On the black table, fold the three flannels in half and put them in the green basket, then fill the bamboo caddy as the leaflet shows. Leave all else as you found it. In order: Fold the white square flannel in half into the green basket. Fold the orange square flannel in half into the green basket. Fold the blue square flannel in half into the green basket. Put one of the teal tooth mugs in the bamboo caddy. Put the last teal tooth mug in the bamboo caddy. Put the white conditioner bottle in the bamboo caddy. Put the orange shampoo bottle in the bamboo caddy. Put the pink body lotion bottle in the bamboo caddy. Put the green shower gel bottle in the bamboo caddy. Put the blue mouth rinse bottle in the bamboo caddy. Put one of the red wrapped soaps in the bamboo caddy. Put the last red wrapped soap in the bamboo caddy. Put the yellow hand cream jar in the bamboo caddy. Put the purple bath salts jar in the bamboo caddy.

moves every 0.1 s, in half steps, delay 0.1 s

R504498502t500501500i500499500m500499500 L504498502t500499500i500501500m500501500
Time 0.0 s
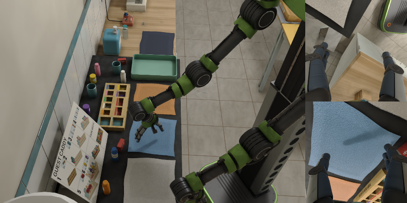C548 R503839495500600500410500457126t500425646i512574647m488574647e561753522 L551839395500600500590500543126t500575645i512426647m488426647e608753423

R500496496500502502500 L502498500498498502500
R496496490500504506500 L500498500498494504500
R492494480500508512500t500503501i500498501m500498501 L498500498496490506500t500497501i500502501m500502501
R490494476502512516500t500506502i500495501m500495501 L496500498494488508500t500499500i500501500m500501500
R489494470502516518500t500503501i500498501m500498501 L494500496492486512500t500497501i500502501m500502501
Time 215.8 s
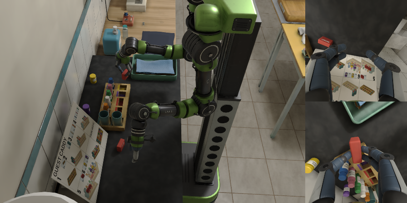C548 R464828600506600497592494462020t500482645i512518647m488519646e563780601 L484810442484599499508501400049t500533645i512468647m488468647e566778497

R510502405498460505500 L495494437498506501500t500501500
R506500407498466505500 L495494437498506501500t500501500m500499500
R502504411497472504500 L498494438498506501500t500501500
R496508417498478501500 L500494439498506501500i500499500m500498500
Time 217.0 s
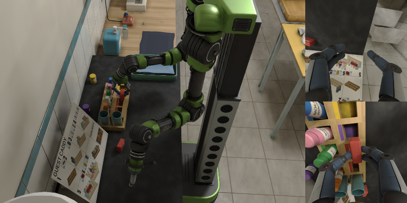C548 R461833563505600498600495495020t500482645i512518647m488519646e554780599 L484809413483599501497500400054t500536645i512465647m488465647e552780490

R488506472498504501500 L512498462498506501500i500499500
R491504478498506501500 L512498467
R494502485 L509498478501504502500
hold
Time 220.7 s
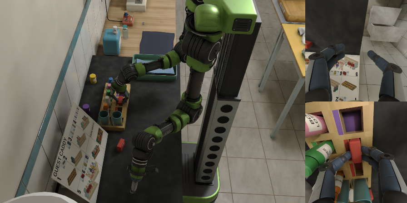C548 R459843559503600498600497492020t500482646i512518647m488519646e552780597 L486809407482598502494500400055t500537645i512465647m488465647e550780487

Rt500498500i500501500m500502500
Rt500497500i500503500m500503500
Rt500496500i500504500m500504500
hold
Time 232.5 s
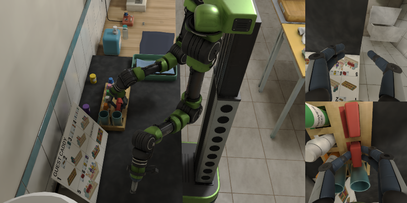C548 R458839543503600497600497494020t500482645i512518647m488518646e546779592 L486809407482598502494500400055t500537645i512465647m488465647e550780487

R502512504
R502512504
R503512501
R503510501
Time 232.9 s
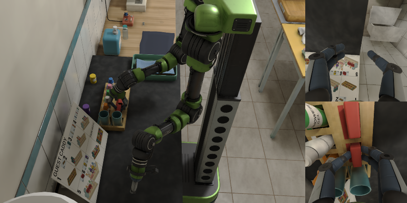C548 R458842543503600497600497494020t500482645i512518647m488518646e546779592 L486809407482598502494500400055t500537645i512465647m488465647e550780487

hold
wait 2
Rt500504499i500496499m500496499
Rt500501500i500499500m500499500
Rt500499500i500502500m500502500
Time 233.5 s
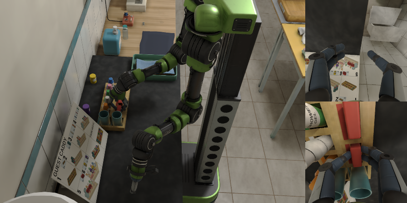C548 R458843543502600497600497494022t500481646i512519647m488519647e546779592 L486809407482598502494500400055t500537645i512465647m488465647e550780487

Rt500497500i500503500m500503500
Rt500496500i500504500m500504500
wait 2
Rt500499500
R501494502
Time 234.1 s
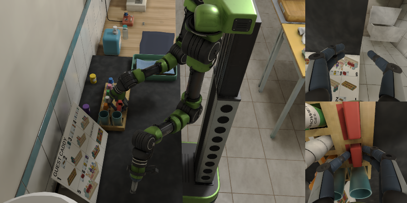C548 R458843543503600497600497494029t500477646i512523647m488523647e546779592 L486809407482598502494500400055t500537645i512465647m488465647e550780487

R501484502
R501474502
R501466502
R503460505t500499500i500501500
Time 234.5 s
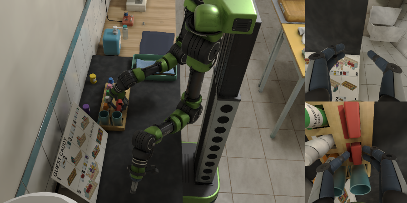C548 R458839543502600497600497494030t500476646i512523647m488523647e546779592 L486809407482598502494500400055t500537645i512465647m488465647e550780487

R504454507498504501500
R504450516498508501500t500498500i500502500m500501500
R506448524497512504500
R508450537499518503500t500498500i500502500m500503500
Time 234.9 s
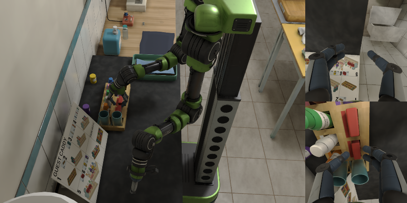C548 R458831545501600496600498491032t500475646i512524647m488524647e547779593 L486809407482598502494500400055t500537645i512465647m488465647e550780487

R509454547500522504500t500498500
R501464560501528502500t500497500i500503500m500503500
R494476571502534499500
R482484579500540496500t500497500i500503500m500503500
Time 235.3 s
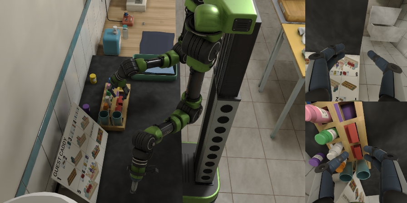C548 R458824554499600496597500475038t500472646i512527647m488527647e550779596 L486809407482598502494500400055t500537645i512465647m488465647e550780487

R472488582498542496500
R464484584497542499500t500497500i500503500m500503500
R460482584496542502500
R457476583495542507500t500497499i500503499m500503499
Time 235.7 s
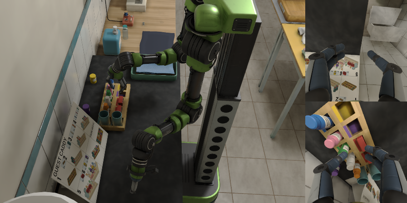C548 R454823566500600495589497455043t500470646i512529647m488529647e548779596 L486809407482598502494500400055t500537645i512465647m488465647e550780487

R452474581494542510500
R448474578495542512500t500497500i500503500m500503500
R443478577495542512500i500502500m500502500
R440486576495540512500i500502500m500502500
